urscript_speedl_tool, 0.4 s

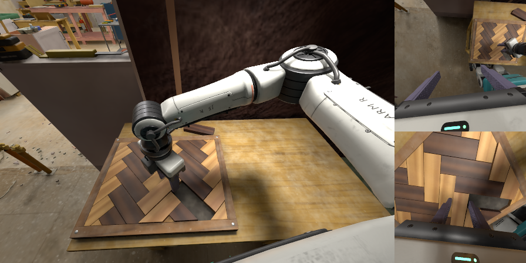R -91 443 206, 0 100 0, 73 0 -68, 53. L -436 39 110, 0 100 0, 97 0 24, 128. Base. Head -14 46. Camera 488, 0 72 70, 100 0 0

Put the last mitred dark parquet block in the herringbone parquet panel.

speedl(in_tool([0.132, -0.056, -0.091, 0.01, 0.00, 0.56]), a=5) # right
rq_move(130) # right
speedl(in_tool([0.000, 0.000, 0.000, 0.00, 0.00, 0.00]), a=5) # left
rq_move(0) # left
set_base([0.000, 0.000, 0.000])
set_head([0.00, 0.00])
